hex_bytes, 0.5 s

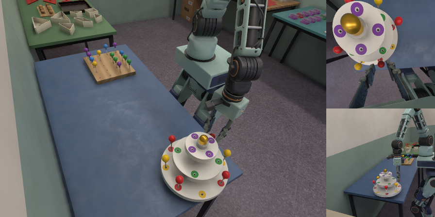R 230 565 462, -5 100 1, -67 -4 74, 40. Base. Camera 701, 5 70 71, 100 -7 0

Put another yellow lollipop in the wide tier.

8DCC0D54B81C7FE726B57800800800
